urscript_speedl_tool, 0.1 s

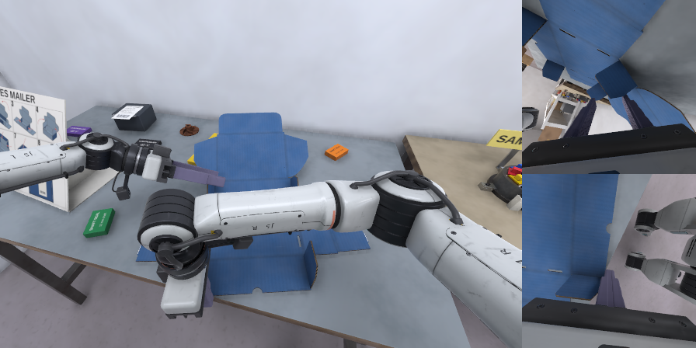R -109 477 157, 0 100 -1, 5 -1 -100, 0. L -116 388 415, 86 47 19, -41 44 80, 62. Base. Head 0 42. Camera 1289, 0 67 74, 100 0 0

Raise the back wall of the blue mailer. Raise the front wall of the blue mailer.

speedl(in_tool([0.000, 0.000, 0.000, 0.00, 0.00, 0.00]), a=5) # right
rq_move(255) # right
speedl(in_tool([0.057, -0.099, -0.020, 0.23, -0.05, 0.39]), a=5) # left
rq_move(133) # left
set_base([0.000, 0.000, 0.00])
set_head([0.00, 0.00])
